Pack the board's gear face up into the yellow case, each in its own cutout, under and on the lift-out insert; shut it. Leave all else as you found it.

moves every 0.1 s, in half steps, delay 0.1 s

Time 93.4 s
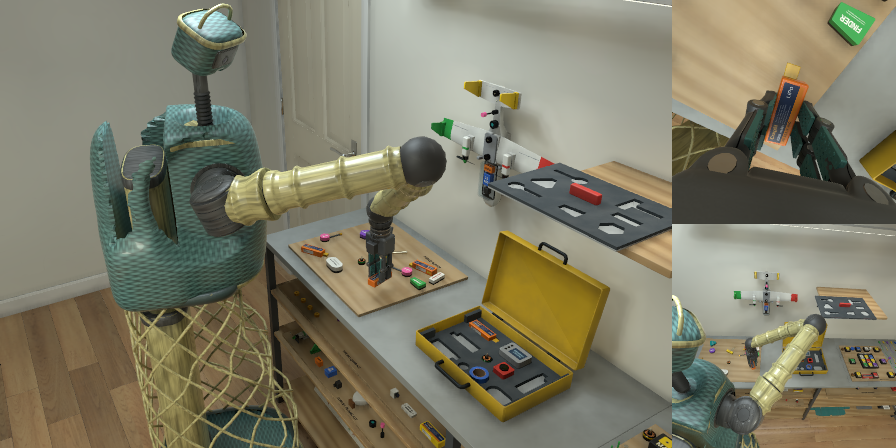C528 R532772681500600501571501429030e547639588

R573498419498506499500e477498421
R571500418500506500500e475502420
R573500419500506500500e474504424
R571500418498506499500e473506426
R572498421499506498500e474504439
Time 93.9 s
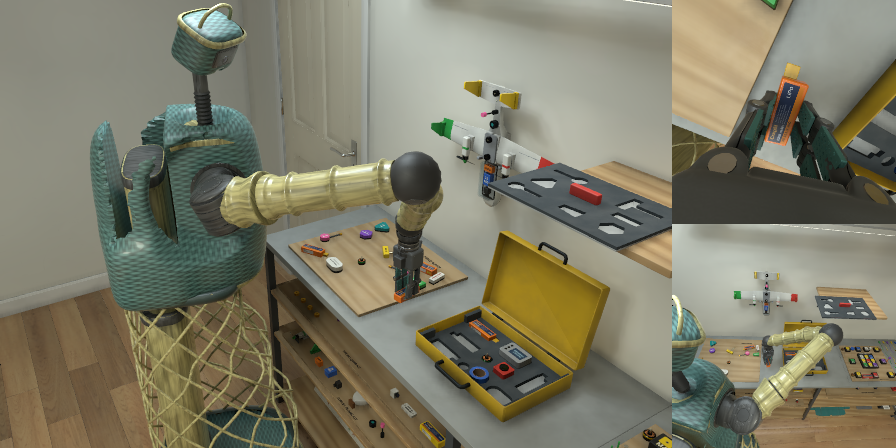C528 R554772657499600501566501425030e539640561

R572498421499506498500e473506440
R570498420498506499500e473510440
R570498420498506499500e475512447
R570500420500506500500e476514452
R572500421500506500500e478512459
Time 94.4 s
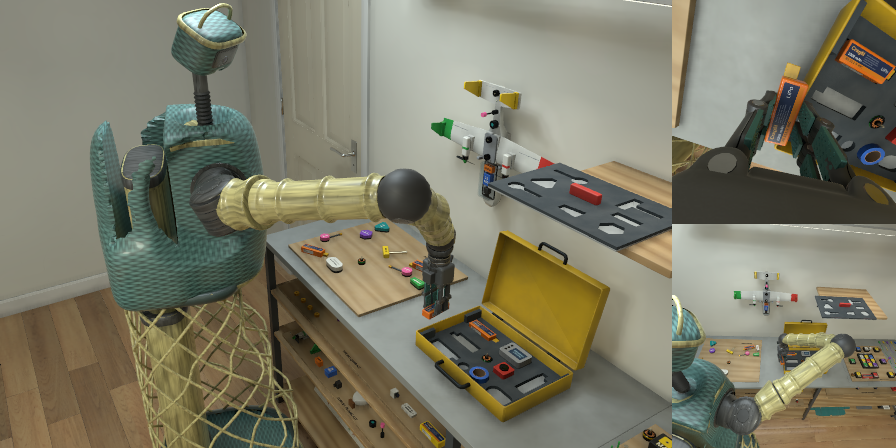C528 R571772637500600500562500422030e533643549

R570498420498506499500e479510463
R570498420499506498500e482514468
R570498420499506498500e485518471
R570498420500506500500e488518476
R572498421500506500500e491516481
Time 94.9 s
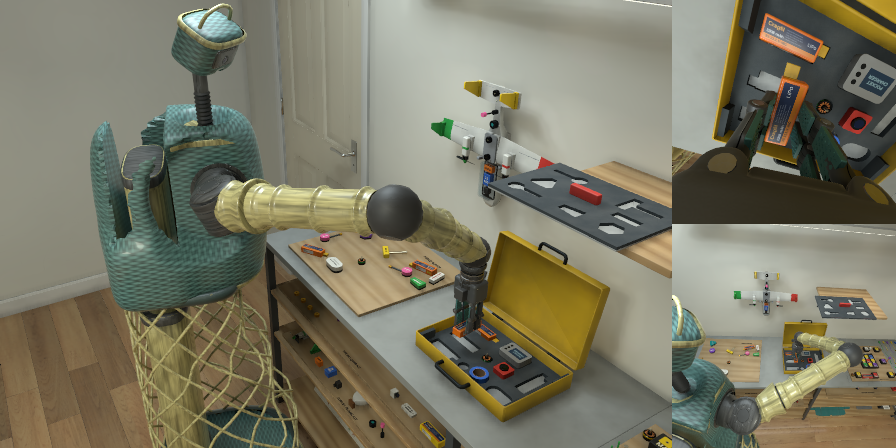C528 R591772615500600500558500418030e528647538

R572498421499506498500e496520486
R570498422499506498500e497518489
R565502425e500518494
R561502430498504499500e502518499
R557504439498506499500e506522502
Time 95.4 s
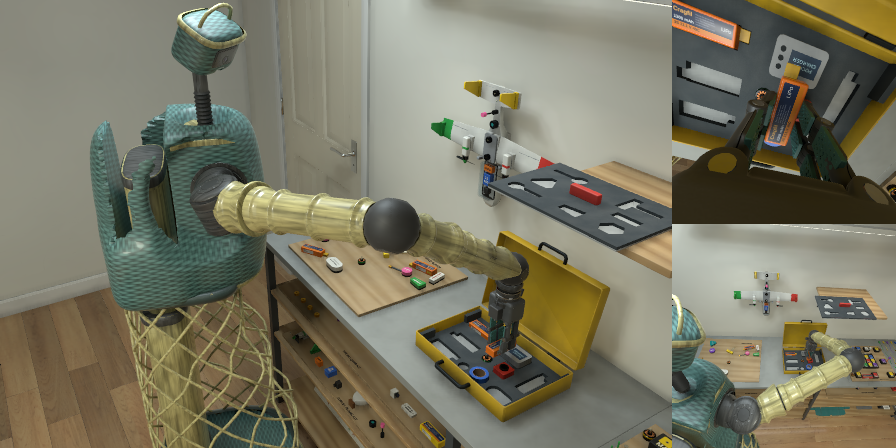C528 R612773592499600501554501416030e527653534

R548506449
R539508457499502498500
R531510463499502498500
R527510472
R518514482
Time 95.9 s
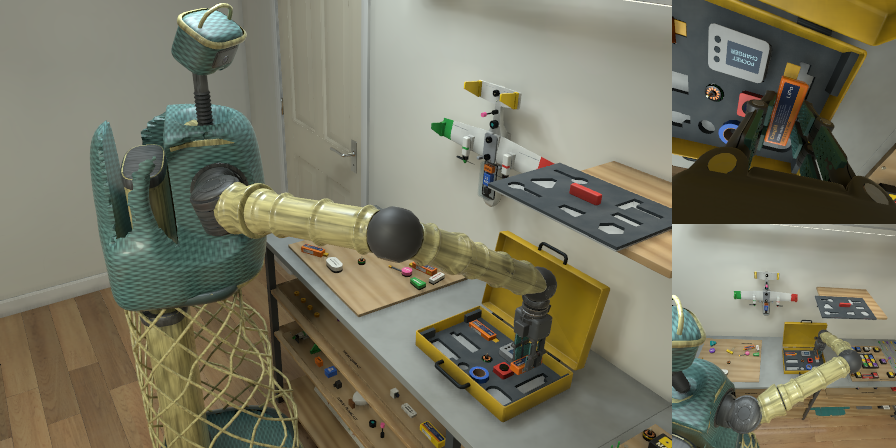C528 R623775579500600500551500414030e528657536

R510516488
R505512495
hold
hold
hold
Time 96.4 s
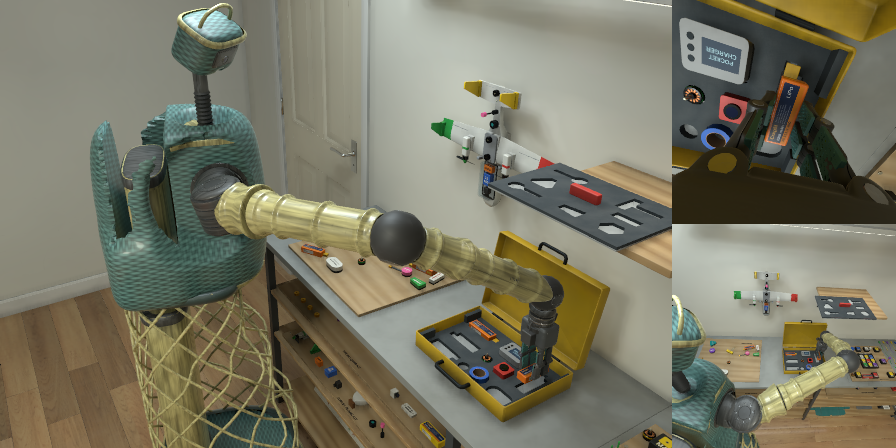C528 R626779576500600500551500414030e530660537

R498498499
R498498499
R496498501
R496496501
hold
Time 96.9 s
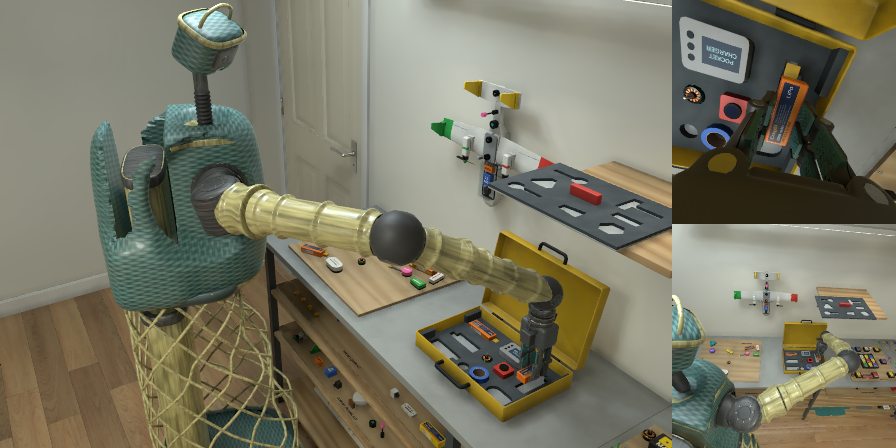C528 R625779576500600500551500414030e530660537

hold
hold
R501508502
R503518505500502500500e505518504
R501524502
R499526502
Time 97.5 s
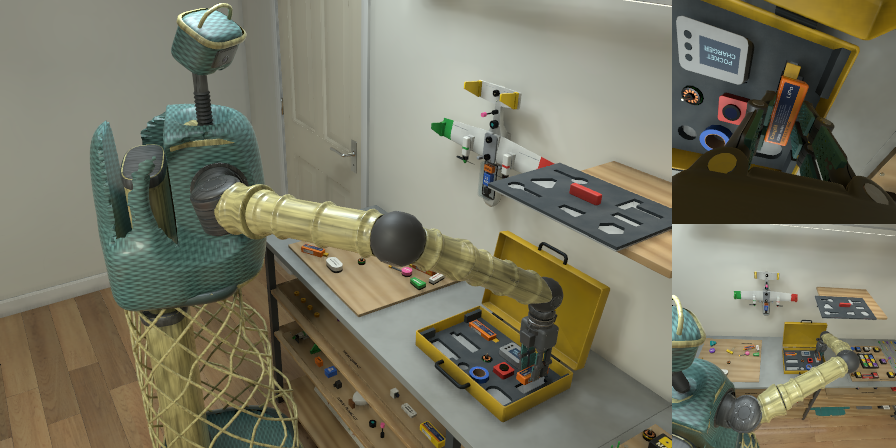C528 R626781577500600500550500414030e530661537

R498526501
R498526501
R499518502
R499514502
R499514502
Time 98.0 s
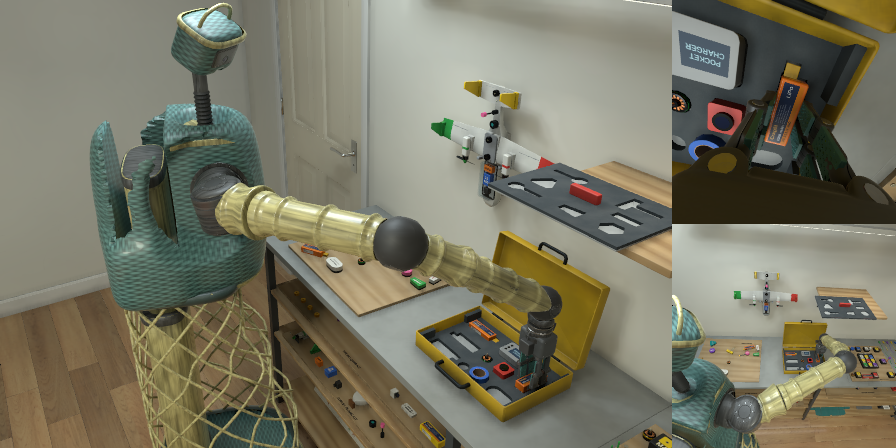C528 R626787576499600499550500413031e532665539

R499514502
hold
hold
R499516502
R499520502
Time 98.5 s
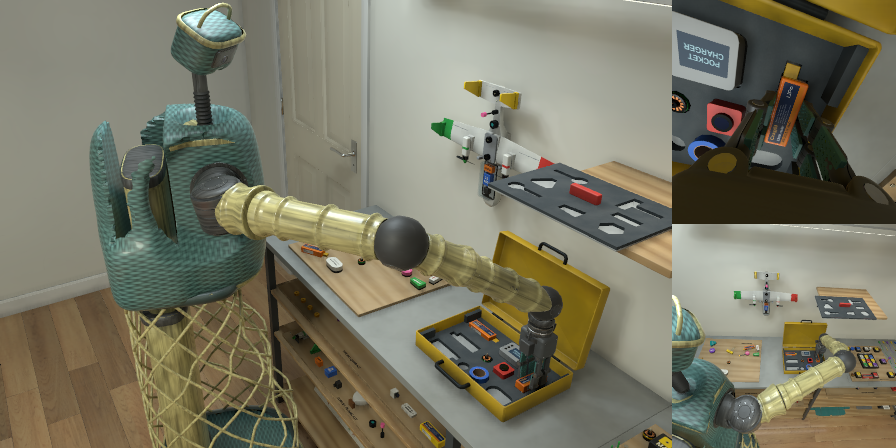C528 R626787576499600499550500414031e532665540

hold
hold
hold
R498516499502500499514
hold
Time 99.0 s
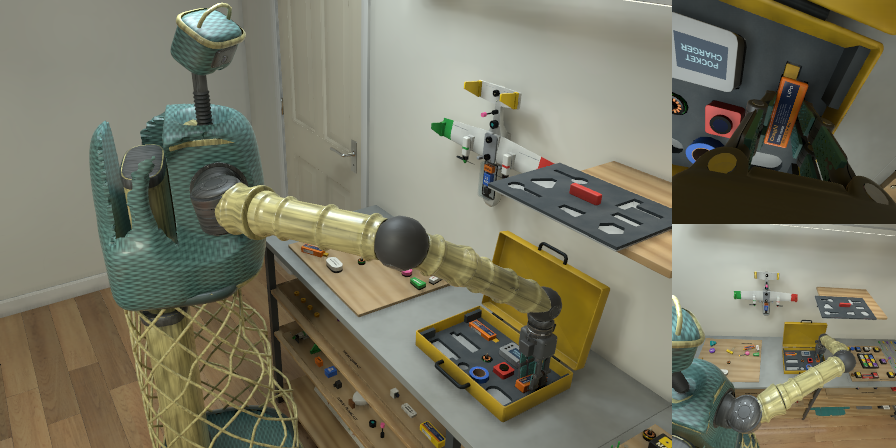C528 R626788577499600499550499414031e533665540

hold
hold
R498498501
R498482499
R498460501
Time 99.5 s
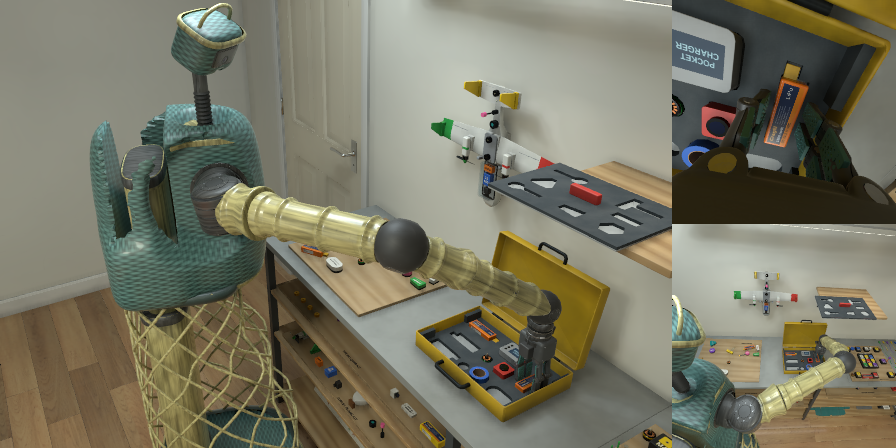C528 R626789576500600500550500414045e532666539

R493438510500496500500e484470483
R486428521500490500500
R478434533500484500500
R469444550500476500500
R458458567499470502500e491470495
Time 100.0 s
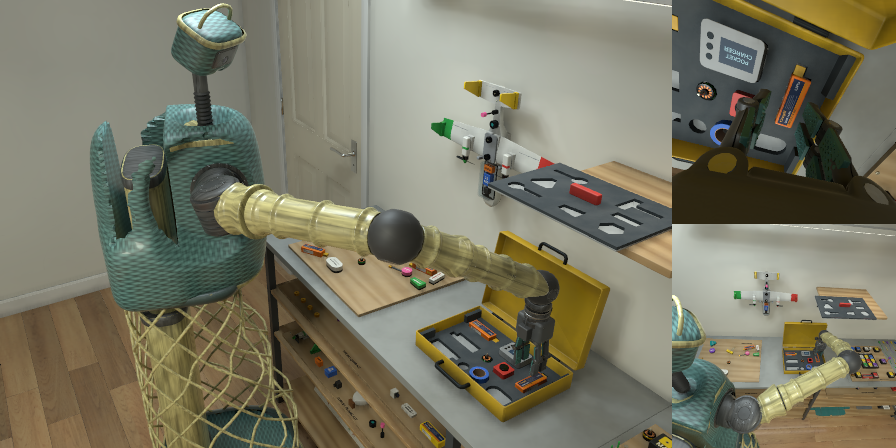C528 R623775580500600500556500417045e528657535

R451466578499466502500e494478498
R446478587500464500500e500480506
R445488592500462500500e506482514
R446496597499462502500e512484522
R449498598499464502500e517490528
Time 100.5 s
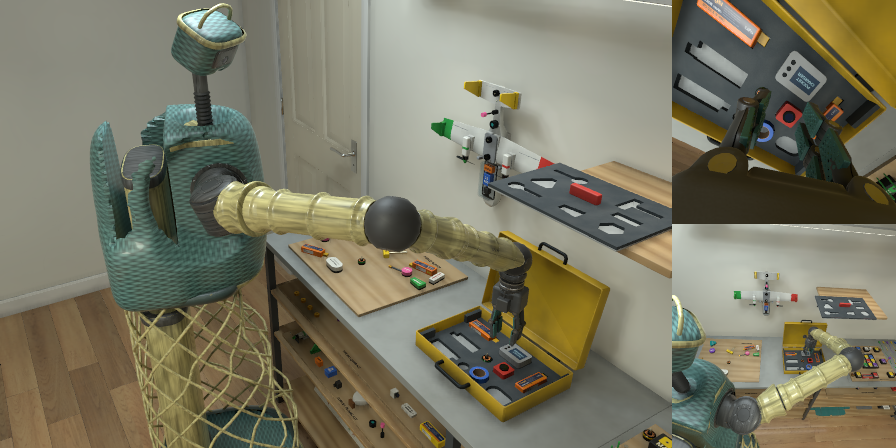C528 R610767601501600500579499439045e527650536

R451500600502462501500
R451500600502462501500
R453498601499464502500e526488547
R455498601499464502500e528494549
R458500603502462501500e529500552
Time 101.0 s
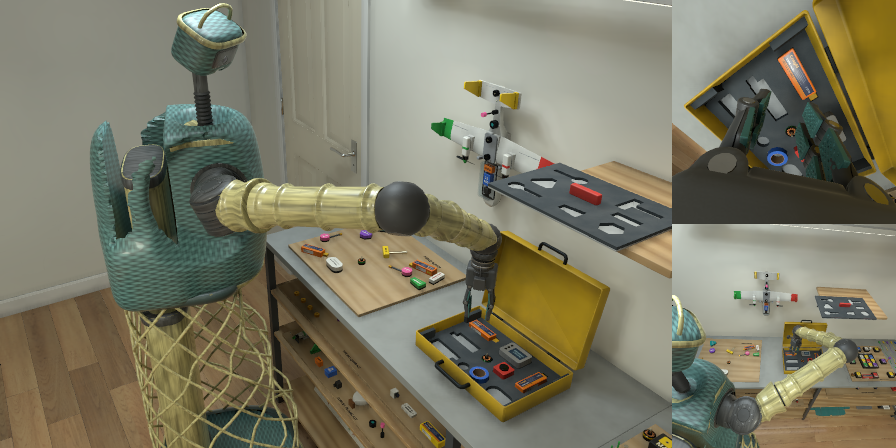C528 R596767627500600500595500470045e533647546

R460500603502462501500e528494556
R460500603500462500500e530498563
R464500604500464500500e530498569
R466500605500464500500e528500568
R468498605502462501500e527504572
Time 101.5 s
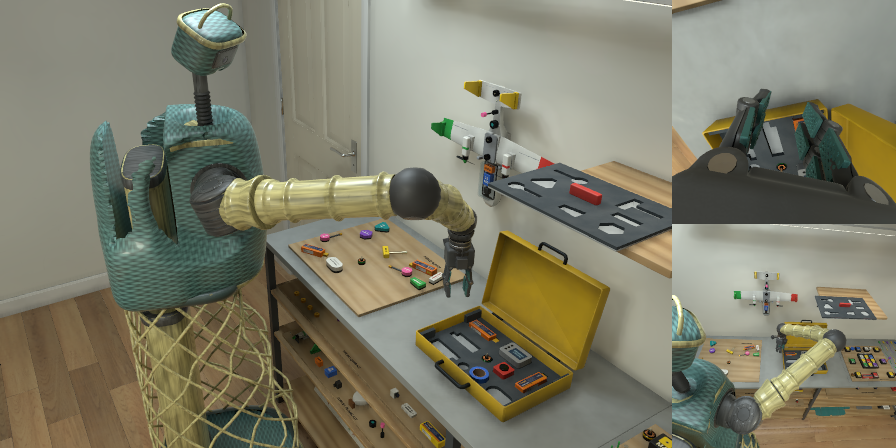C528 R586767655500600500600500505045e541646563

R469500603502462501500e526504576
R470500606500464500500e525506580
R474500607500464500500e524510586
R476500607500462500500e520510585
R477500604500464500500e517514580
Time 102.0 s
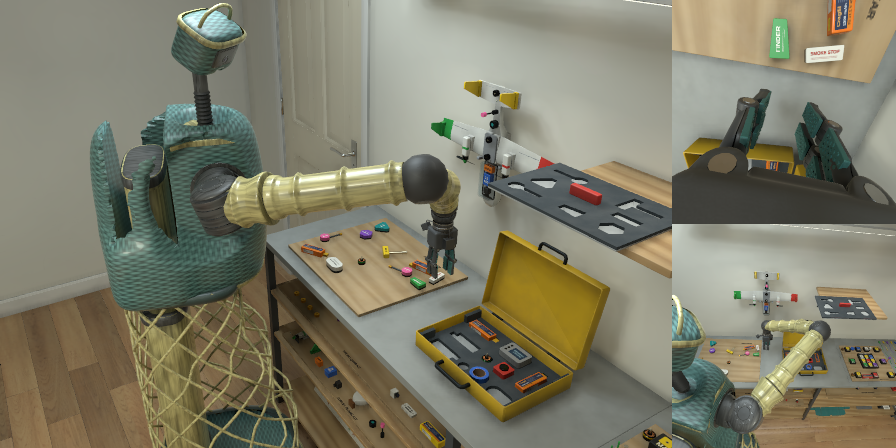C528 R577767686500600500591500542045e550648590

R479502598502466501500
R484504587502470501500
R486508579500472500500e508518567
R489510568500478500500e506520558
R492512556500484500500e504518545
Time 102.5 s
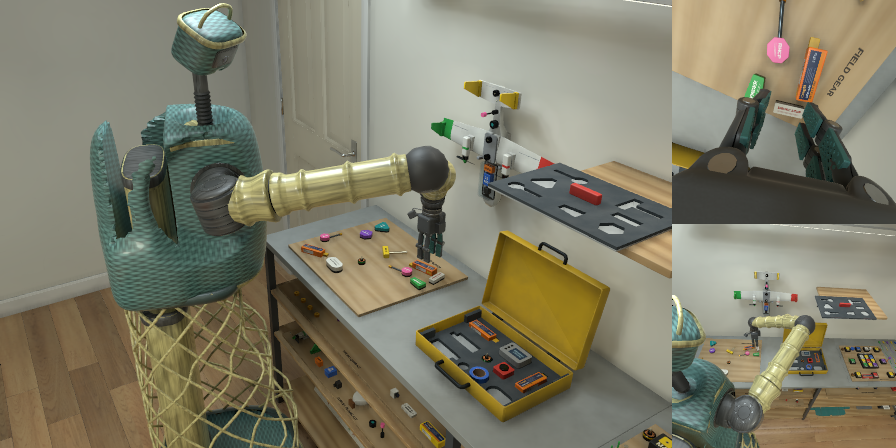C528 R572768708500600499576501565045e552651606

R494512544502488499500
R495514534
R497514524500498500500
R498516514
R498512506
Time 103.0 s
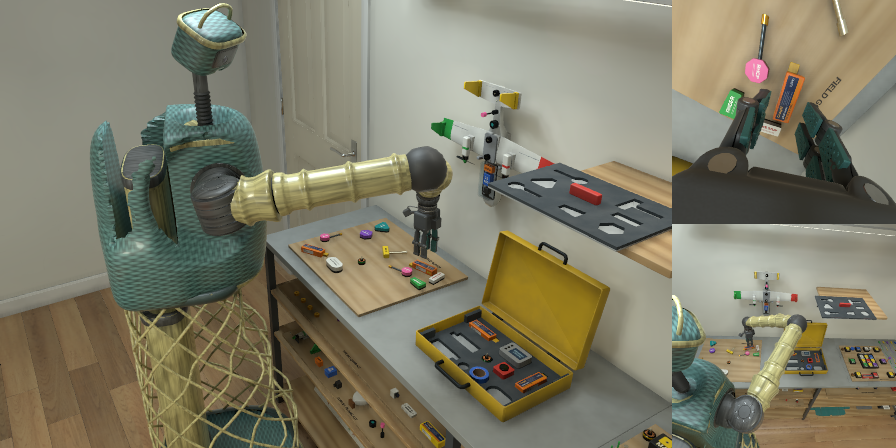C528 R571772720500600500569500572045e553655617

hold
hold
hold
hold
hold
hold
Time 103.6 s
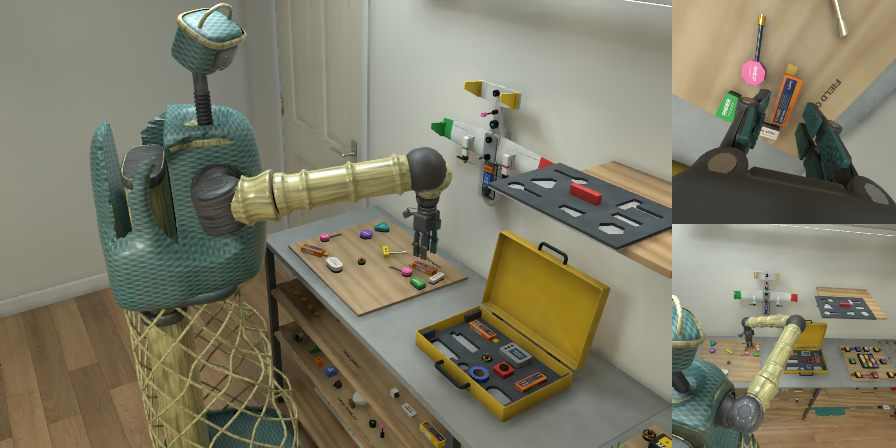C528 R571773721500600500569500572045e553656618

R502500501
hold
R499500502
hold
hold
R502522501
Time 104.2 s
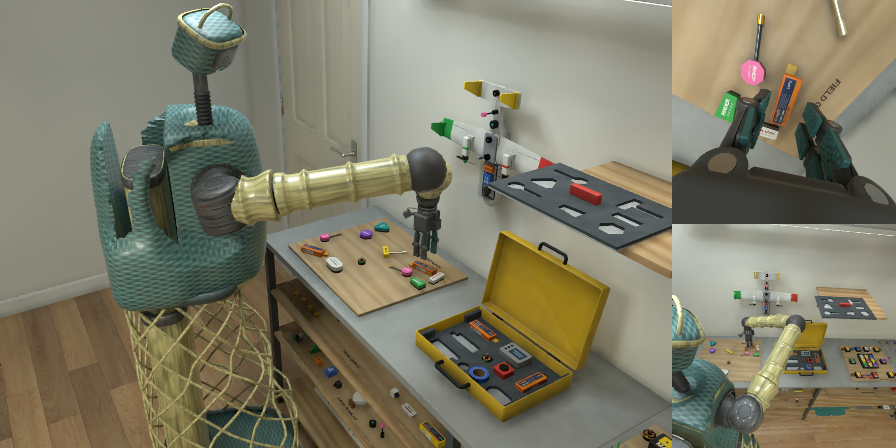C528 R571773721500600500569500572045e553656618

R503544503501502498500e504532507
R501552502
R500546500
R498536499
R498524499
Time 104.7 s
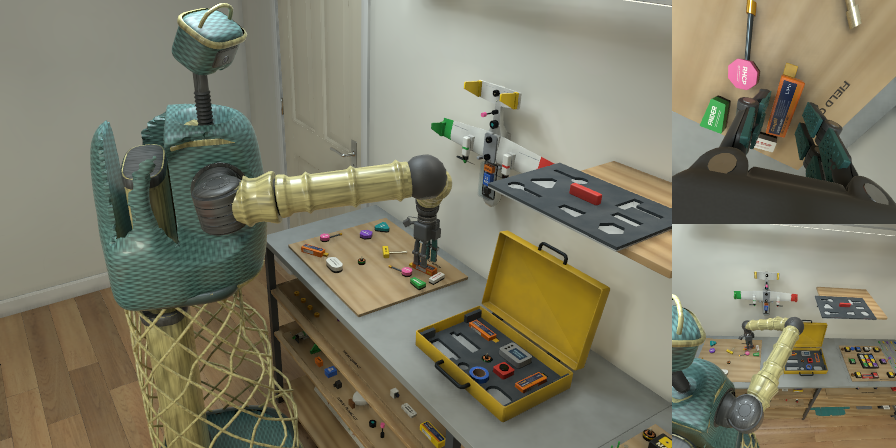C528 R571783721500600500570500571045e554662620

R500510500
R500504500
hold
hold
R499498502500500500460
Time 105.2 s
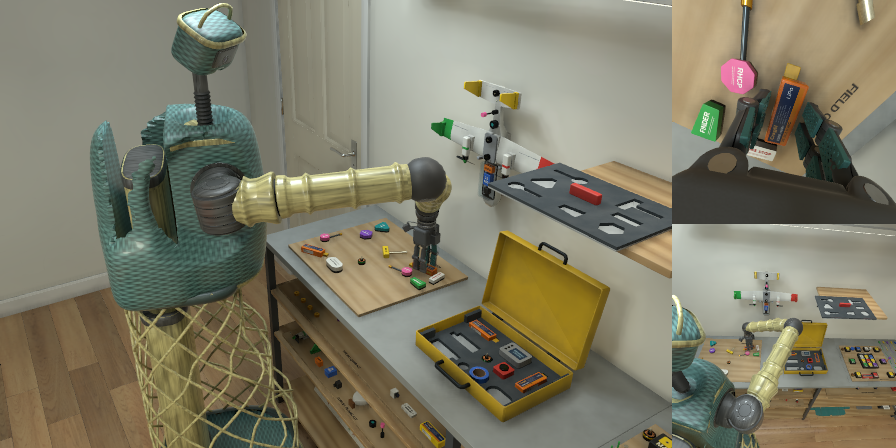C528 R571786721500600500570500571045e554664621

R500498500500500500460
R500500500500500500460
R500500500500500500469
R500496500
R499480498
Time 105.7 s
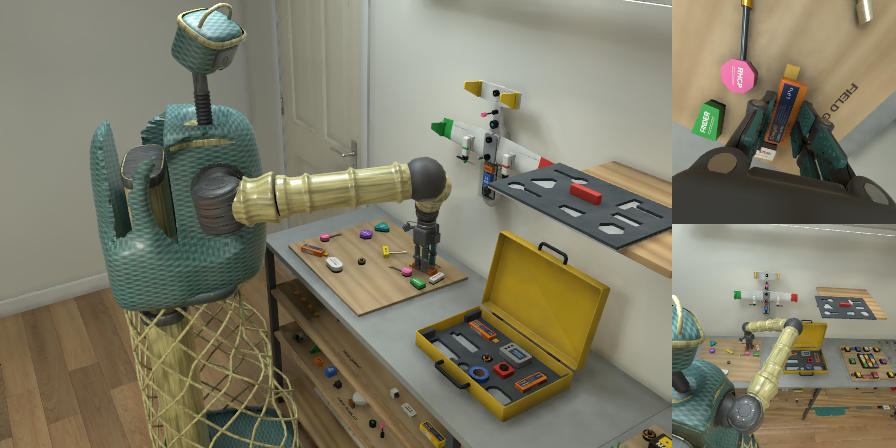C528 R571786721500600500570500571030e554664621

R498462493e499480481
R497452482500502500500e499474468
R495452465
R496460447499504502500
R494466432499506502500e494468432
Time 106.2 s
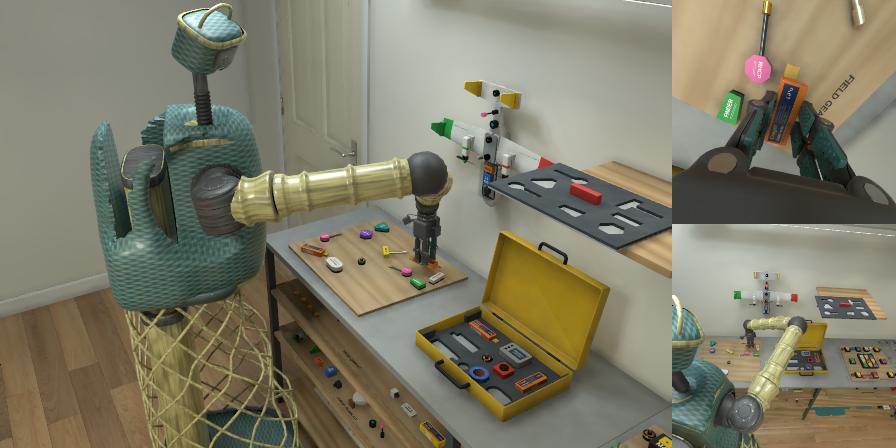C528 R571776715501600500571499571030e553658615

R495474415499506502500e492474417
R496480403500508500500e489474414
R498488398500508500500e486478411
R502492397500508500500e482484408
R505496395499508502500e480490409
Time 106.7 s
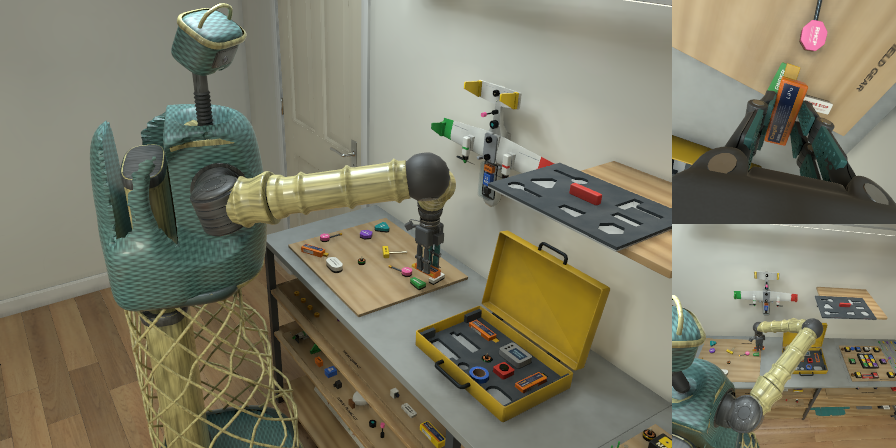C528 R570771691501600501575499566030e551650593

R509498394498508501500e478494410
R513500396498508501500e475494414
R517500397500508500500e471496413
R521500398500508500500e468500414
R526498399498508499500e468500422
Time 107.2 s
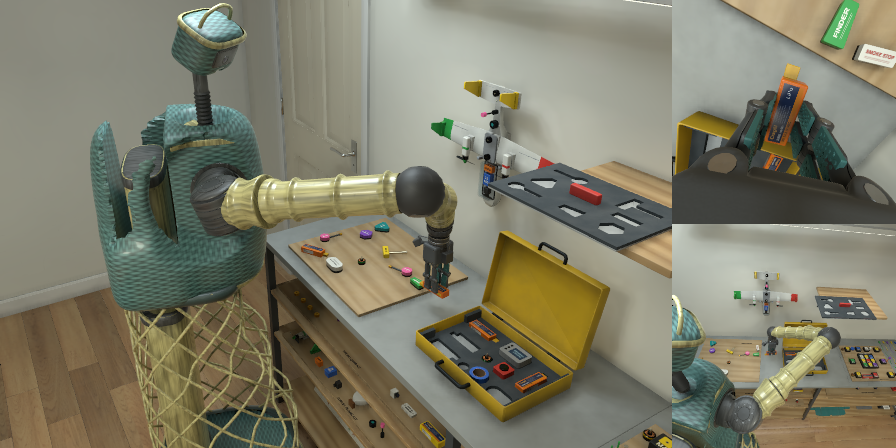C528 R573771663500600501580499560030e544648568

R530500402498508501500e468502429
R533500405498508499500e467504432
R535500414500506500500e471508442
R534502422500506500500e474508451
R532506432498506499500e479506463
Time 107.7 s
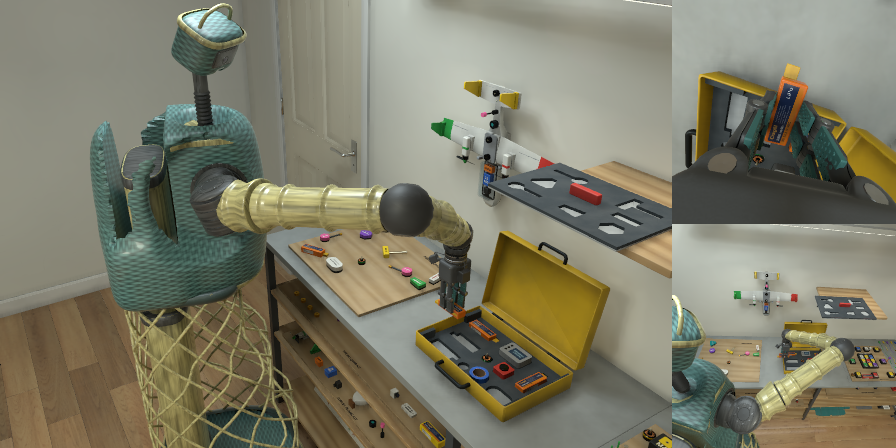C528 R582771637500600501584500554030e535650548

R531508442498506499500e485510473
R528508454e488508478
R521510464500502500500e494512486
R516514473
R511516482
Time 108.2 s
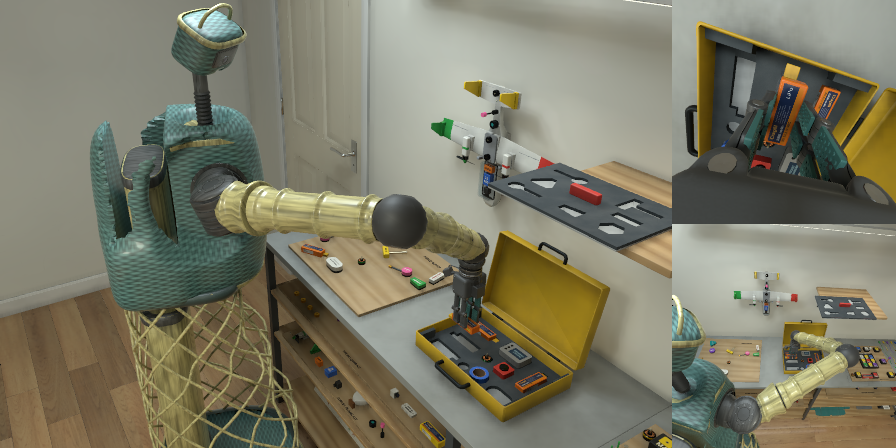C528 R590774624500600500586500551030e531652541

R507522490
R503522497
R500514500
hold
hold
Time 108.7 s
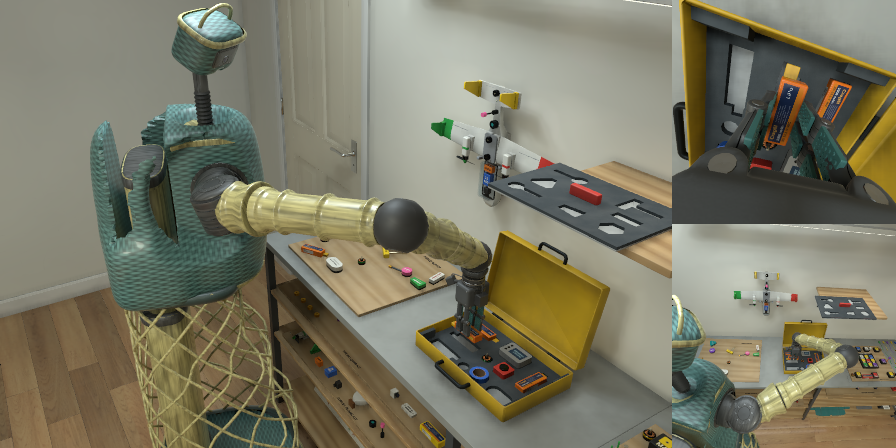C528 R591779622500600500586500551030e532655541

hold
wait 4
R498502501500502500500
R496506499
R496510499
R496512499
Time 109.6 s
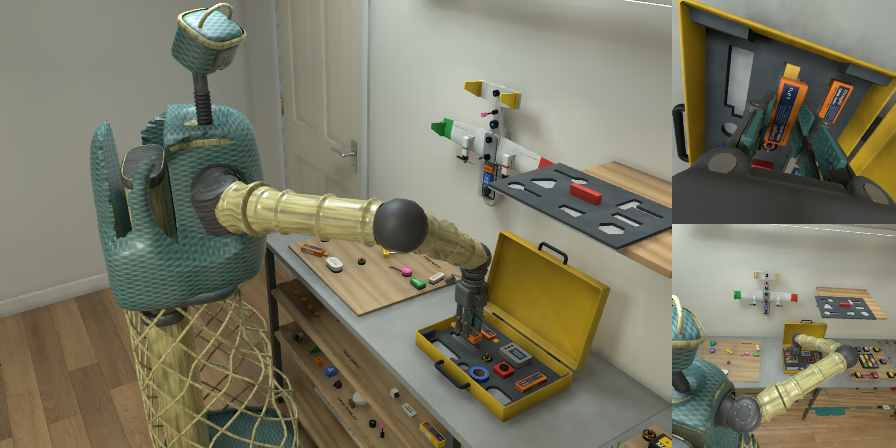C528 R591780621500600500587500550030e532655541

R496518499
R498524499e505516504
R499528502e507518506
R499526502e507518506
R499520502
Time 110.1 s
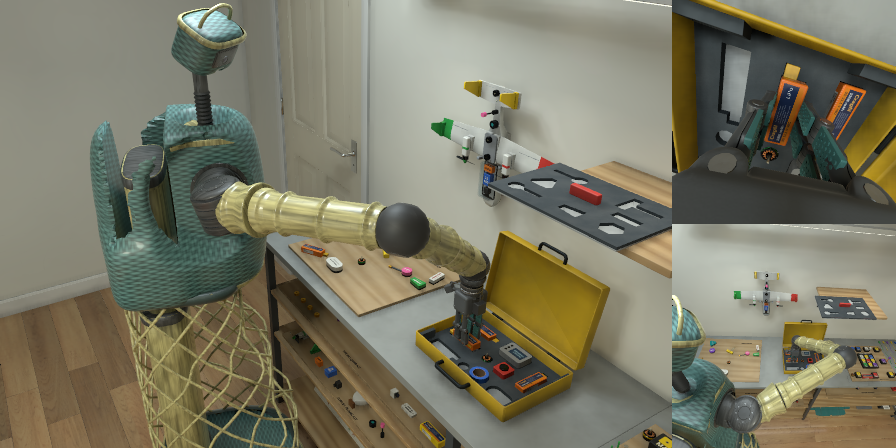C528 R590786621500600500587500550030e533658542

R500512500
R498506499
hold
hold
R499500502500502500513
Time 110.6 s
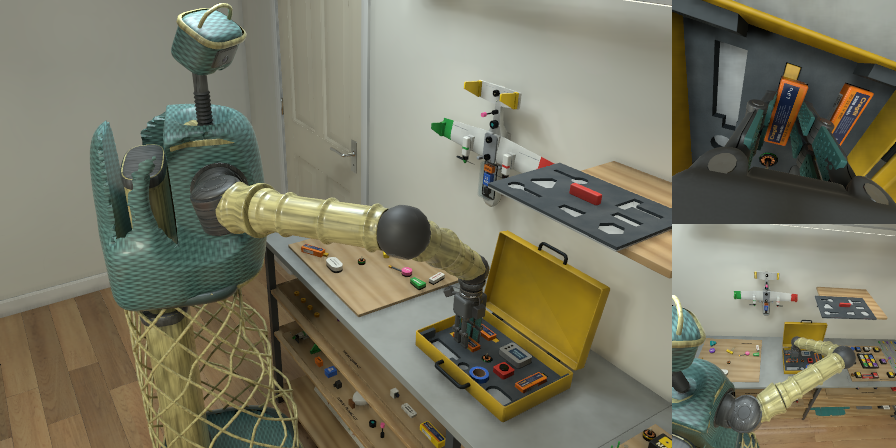C528 R590788621500600500587500550031e534660543

hold
hold
hold
R500488500
R500470500
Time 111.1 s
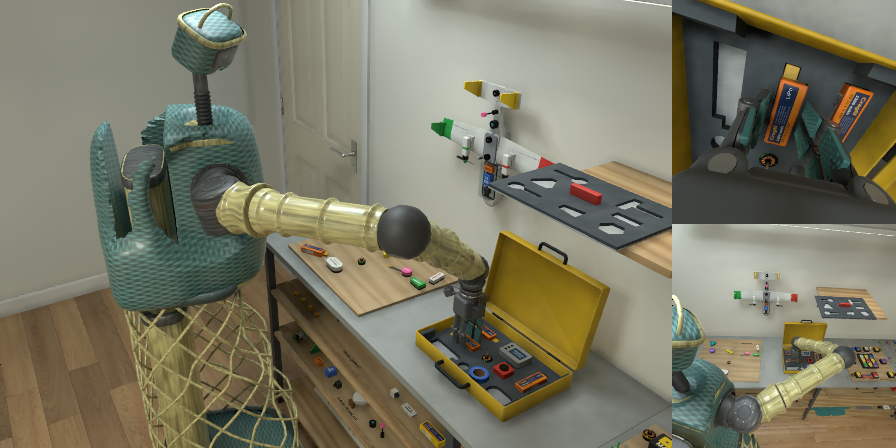C528 R590788621500600500587500549044e534660543

R496450507
R489436516e488470490
R481434530500498500500e491470495
R471442544e498468508
R462454560e507472521
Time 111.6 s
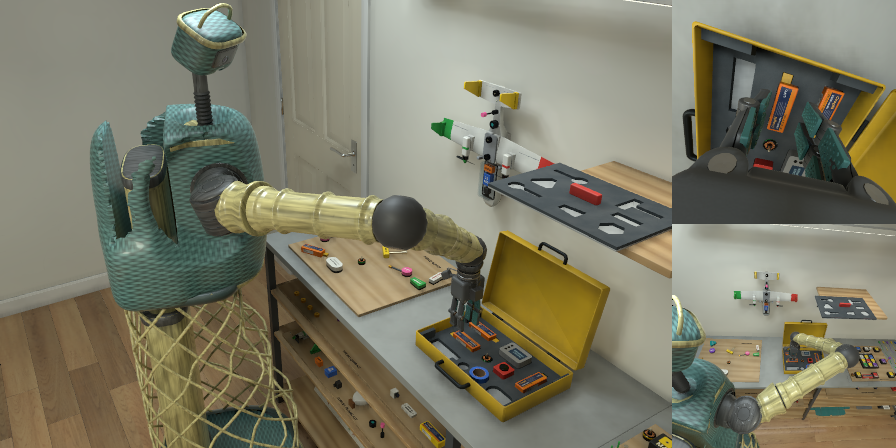C528 R587773627501600501586499550044e531651541

R454464574499498502500e514478531
R446476582e521480543
R441486589500498500500e525482551
R440492593e529486560
R440498595500498500500e531488567
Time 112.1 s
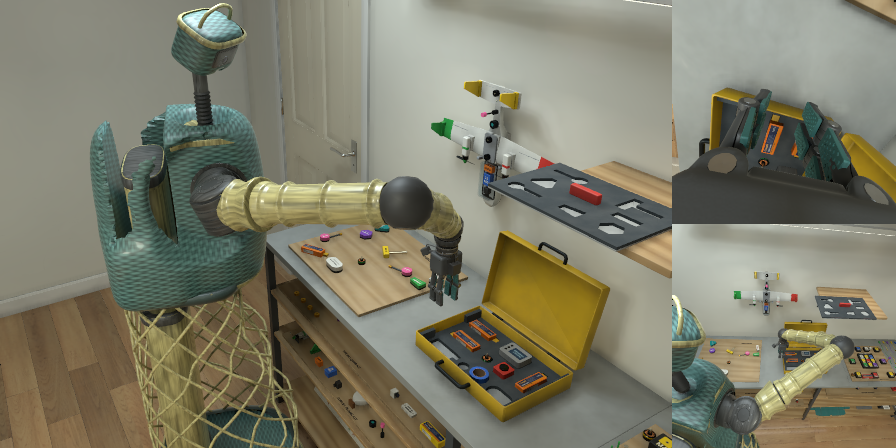C528 R574767646500600500586500551044e535646550

R442500596e532492571
R440500595502498501500e529492573
R440500593502498501500e528492579
R438500593499498502500e527498580
R440498593499498502500e525500582
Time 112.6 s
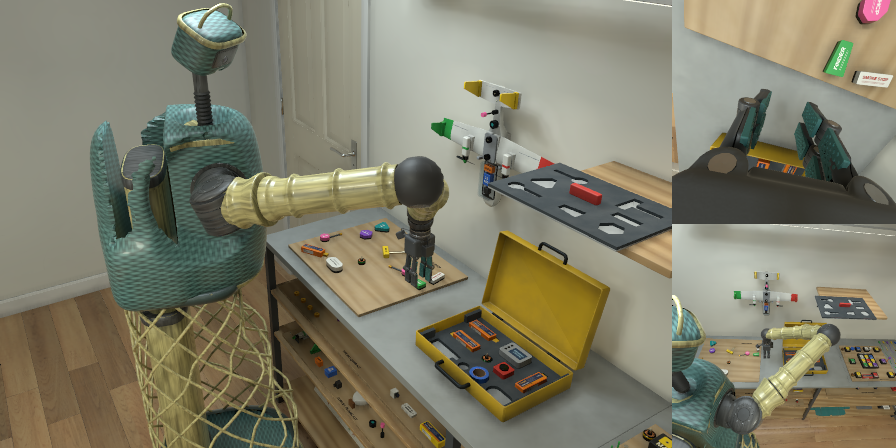C528 R558767672501600500585500553044e543643570

R440500593502496501500e522500583
R440500593e519500586
R440498593e516500590
R438500593500498500500e514502591
R440500593e511504594
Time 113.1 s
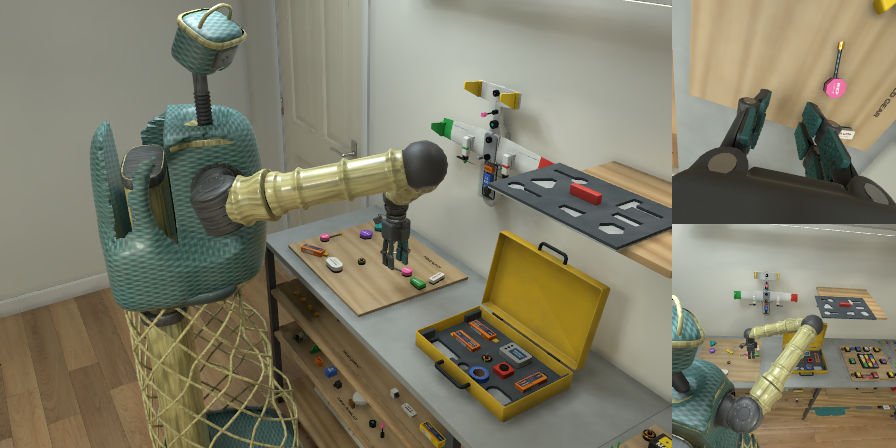C528 R541767696500600500584500554044e549643594

R441500591502498501500e506508595
R443500590502498501500e502510594
R446504582e500512587
R452506574500498500500e499514579
R459508563
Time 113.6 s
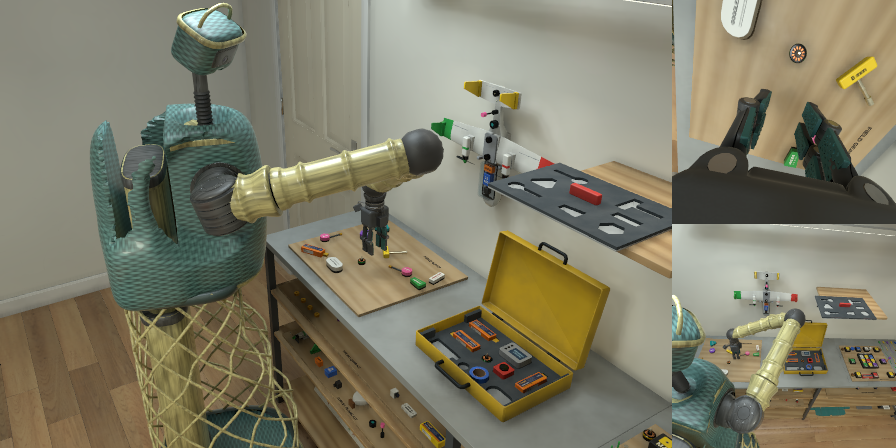C528 R526767720500600500583500556044e551645620

R466510553502498501500
R472510542
R476512533
R485516525e499518527
R491518516e502522515
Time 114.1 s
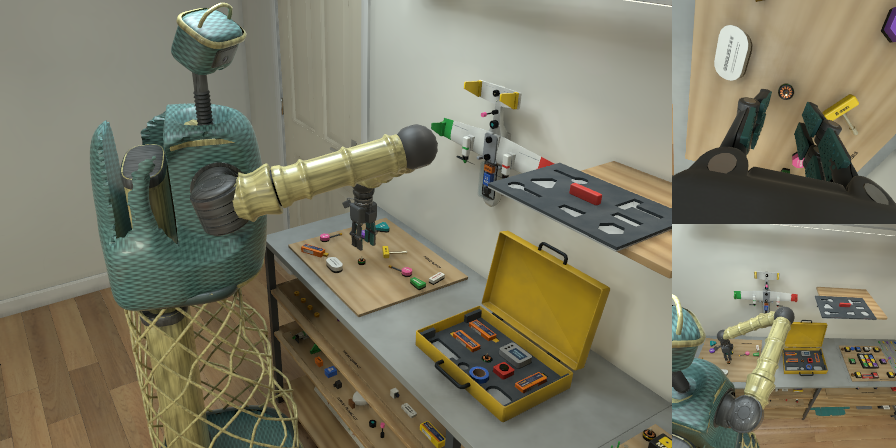C528 R518771733500600500582500557044e549649637

R494516507
hold
hold
hold
R499520502
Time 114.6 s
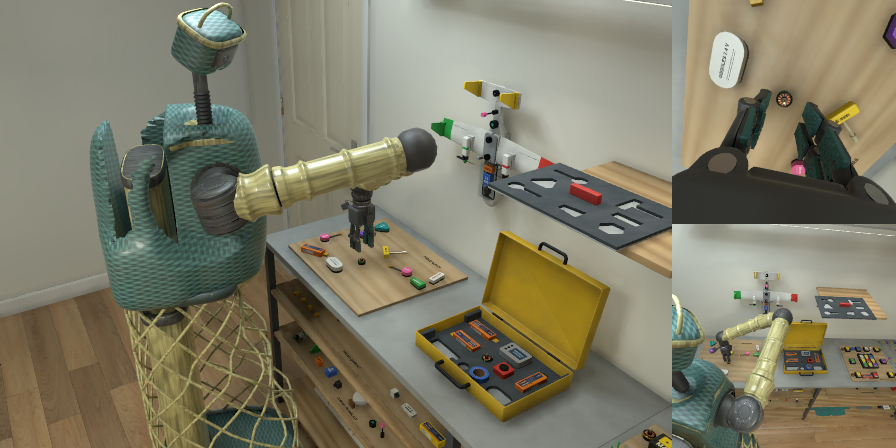C528 R517773734500600500582500557044e549650638

R499544504
R497556503e501536519
R500554500e503538511
R501542498e505532505
R500528500
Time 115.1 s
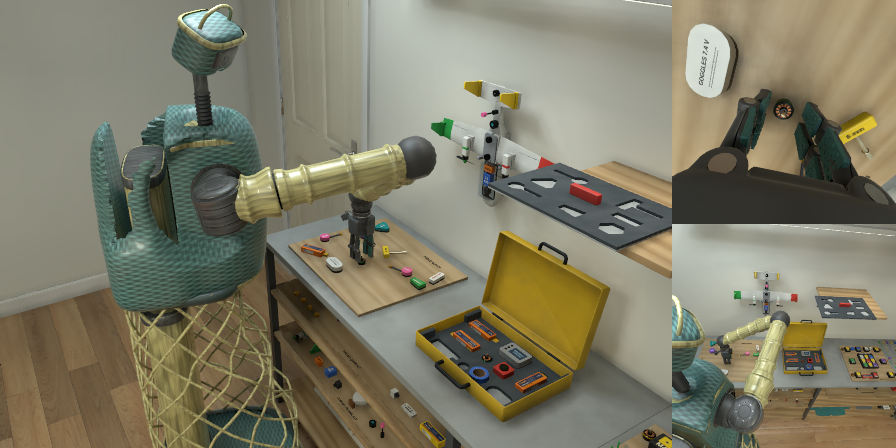C528 R517785734500600500582500557044e550657641

R499516502
R498506501
hold
hold
hold
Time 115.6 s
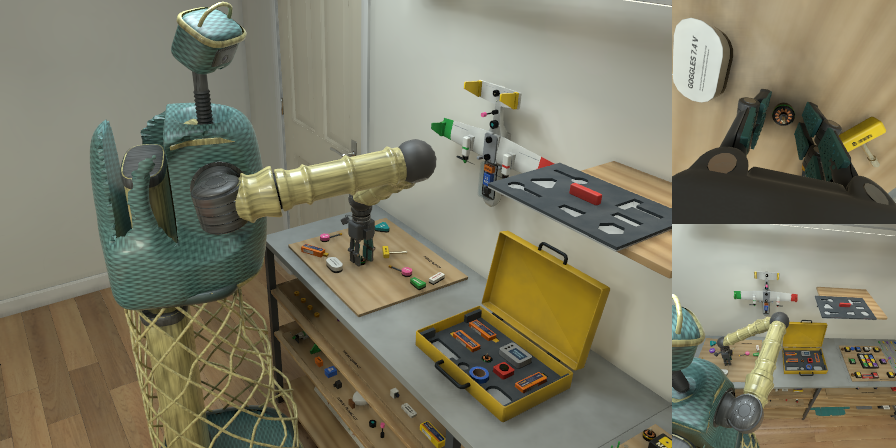C528 R517788734500600500582500557044e550660642

hold
R500500500500500500460
R500500500500500500460
R500500500500500500460
R500500500500500500474
hold
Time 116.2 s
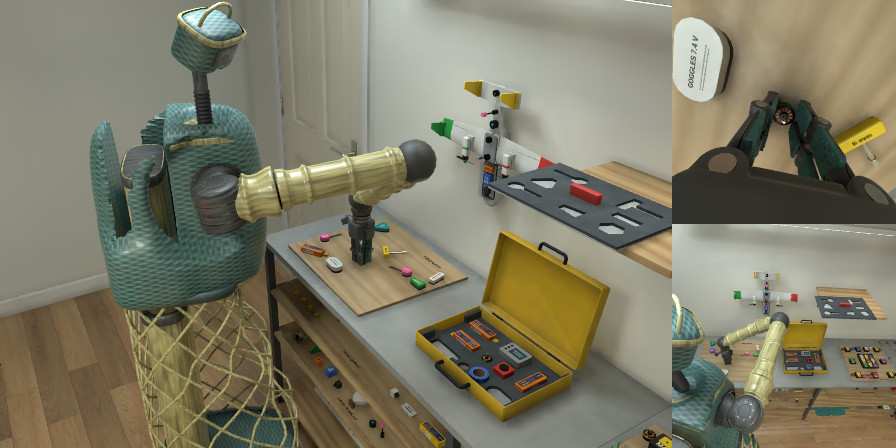C528 R517788734500600500582500557026e550660642

hold
R500488500
R501468496
R506454487e501470473
R512454472
R521460454
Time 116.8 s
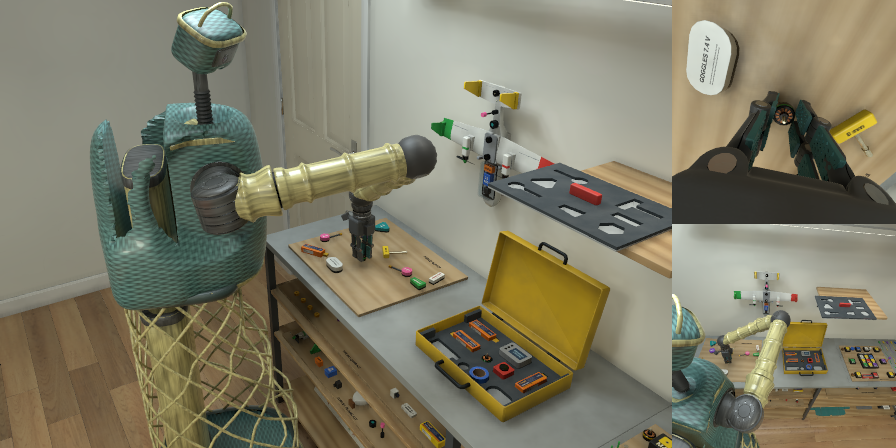C528 R518782733500600500582500557025e550656639

R530466438e505468431
R536474423500502500500e506476414
R543484408e504480404
R549490402498502499500e502482399
R547496399498502501500e498484398
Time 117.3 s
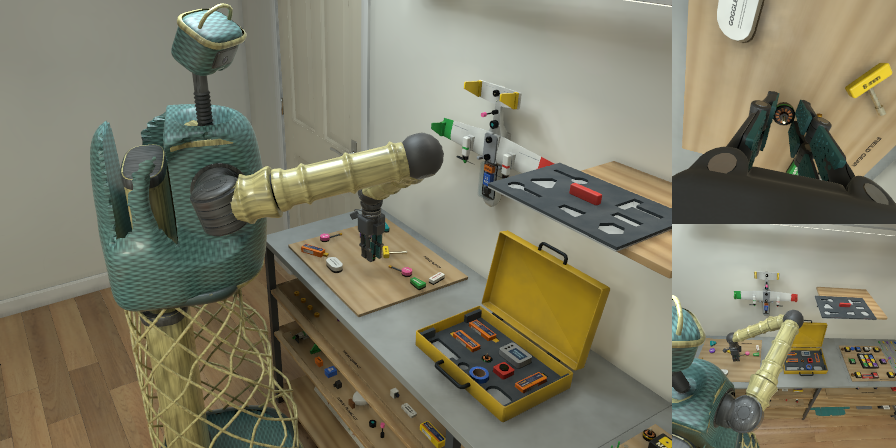C528 R526774715500600501583499556025e551648619

R547498401e493486398
R549498402498502499500e490490402
R547500399e486492403
R548500397500502500500e480492401
R548500397e476496400
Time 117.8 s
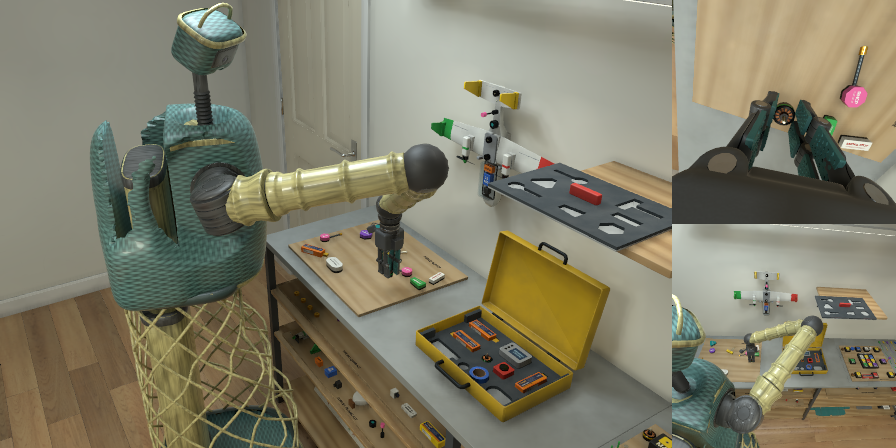C528 R539773688500600500584500555025e549645591

R547498401498502499500e474498401
R547500401e471500411
R549500402498502499500e467500410
R547500401e464500413
R547500399e461500416
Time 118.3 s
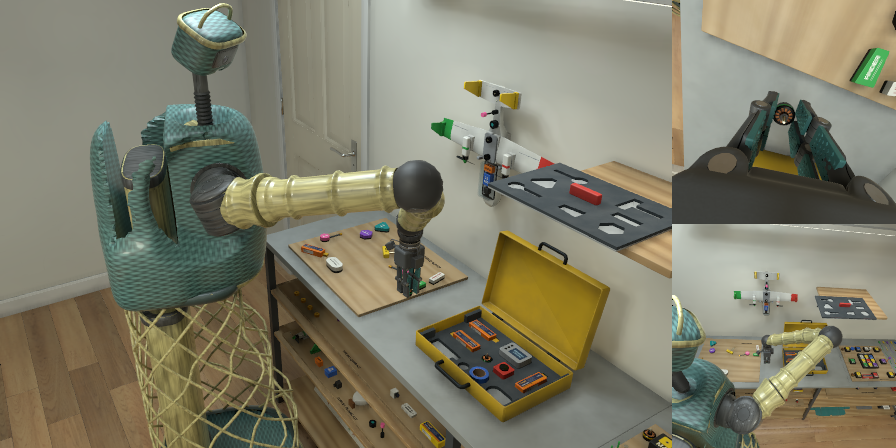C528 R552773661500600500584500554025e541644564

R547500399498502499500e459502418
R547498399e458504422
R547498401500502500500e457506425
R547500401500502500500e457508432
R547500401498502499500e458512436
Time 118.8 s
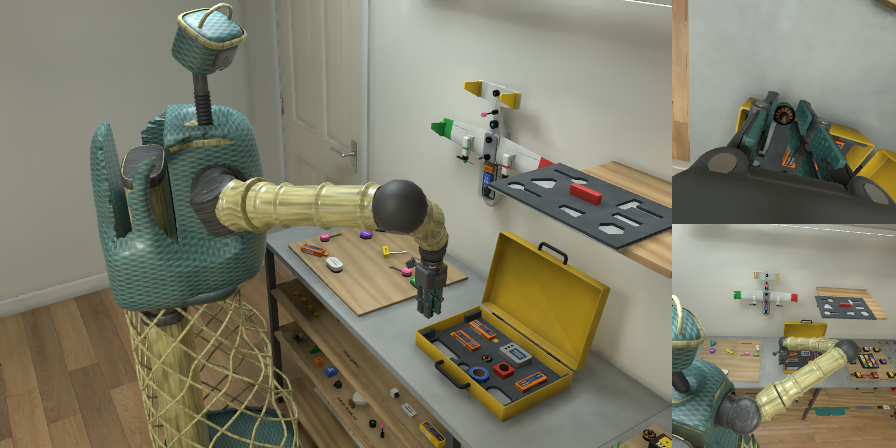C528 R565773633500600501585500552025e530646542

R546500403498502499500e460514443
R542502410e464510452
R537506421e471512463
R532506432498502499500e477512471
R527508443e482512476
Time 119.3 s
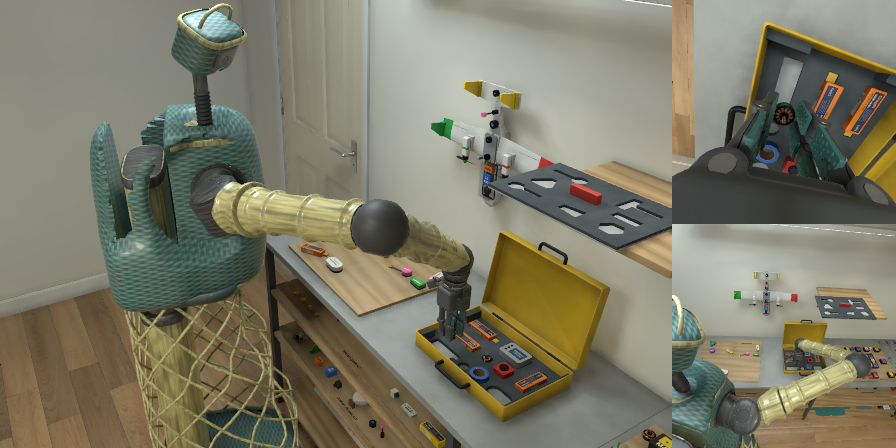C528 R577774608500600501586500551025e519649527

R521512454
R516514465
R513516475
R509516484
R504514493
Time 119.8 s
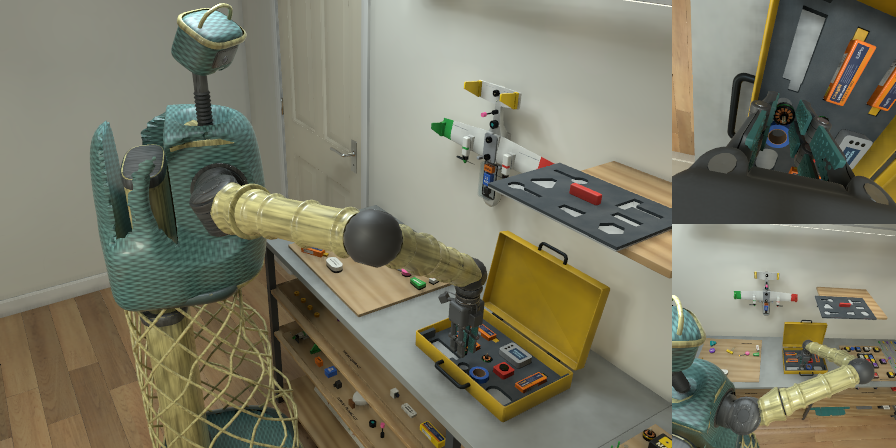C528 R583778596500600500586500551025e516652523

R501506498
hold
hold
hold
R499508502
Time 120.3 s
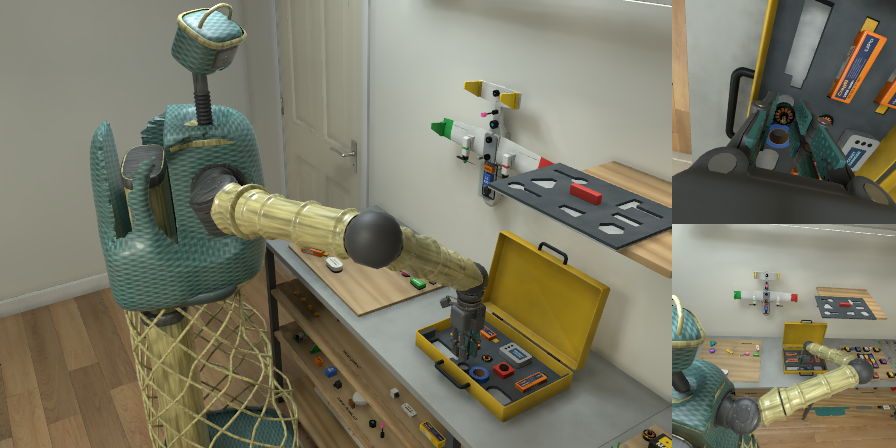C528 R583779595500600500586500551025e517653523

R501518502
R501524502
R499524502e507514504
R498526501e507516504
R498524501e507514504
